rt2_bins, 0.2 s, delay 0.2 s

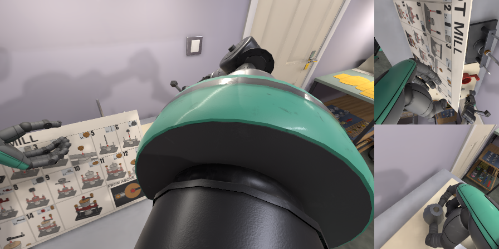R 236 -818 46, 31 -16 -93, -46 -89 0, 20, tips 17 22 107, 17 69 108, 7 45 62, -10 42 56, -22 42 51. L 419 -287 283, -27 -95 -17, 1 -18 98, 30, tips 15 -24 124, 21 -69 126, 4 -69 125, -12 -70 122, -28 -72 109. Base. Head -73 38. Camera 44 -84 565, 20 -76 -62, -96 -29 4

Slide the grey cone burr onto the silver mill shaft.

0 143 143 145 128 128 157 241 128 128 128 128 128 128 128 128 128 128 128 128 128 128 128 128 128 128 128 128 128 176 128 128 128 128 128 128 128 128 128 128 128 128 128 128 128 128 128 128 128 128
